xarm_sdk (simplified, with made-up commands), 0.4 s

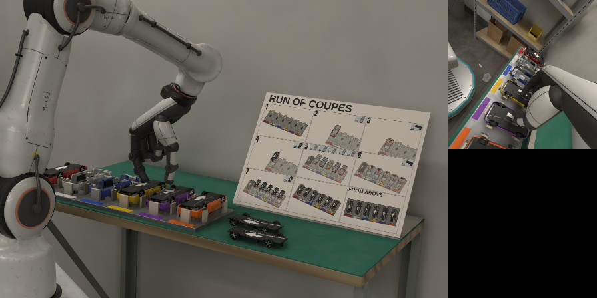R 463 256 69, 6 -12 -99, -45 88 -14, 31, tips 21 30 177, 21 103 178, 9 62 105, -14 57 94, -30 55 84. Base. Camera -260 -1224 497, 51 83 -21, 86 -51 5
arm.set_servo_cartesian([463.1, 255.7, 69.4, -172.2, 0.0, -152.9])
arm.set_gripper_position(194)
arm.move_thumb(21.0, 29.9, 176.5)
arm.move_index(20.9, 102.9, 178.2)
arm.move_middle(9.3, 61.5, 104.9)
arm.move_ring(-13.9, 57.1, 93.9)
arm.move_little(-30.1, 55.3, 84.5)
base.move(0.0, 0.0, 0.0)

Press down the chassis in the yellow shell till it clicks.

arm.set_servo_cartesian([462.1, 255.4, 66.6, -172.1, -0.2, -152.9])
arm.set_gripper_position(193)
arm.move_thumb(20.9, 29.7, 176.5)
arm.move_index(20.6, 102.3, 178.2)
arm.move_middle(9.3, 61.3, 104.6)
arm.move_ring(-13.9, 57.1, 93.5)
arm.move_little(-30.1, 55.8, 83.9)
